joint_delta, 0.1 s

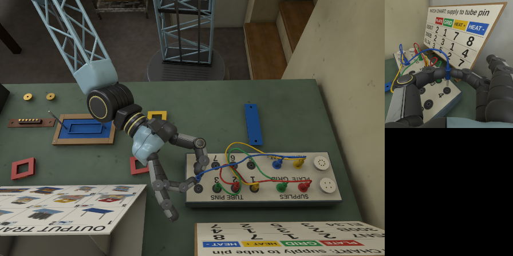R joints 34 91 55 75 57 28 -55, 972 178 147, 54 82 -20, 83 -55 -1, 5, tips 0 -17 157, 30 94 177, 0 11 161, -30 94 176. Torso joints 699. Camera 1130 192 678, -48 -7 -88, -11 99 -2

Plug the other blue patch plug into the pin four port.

R496511497488496507498495t500513492i500499500m500478485r500499500
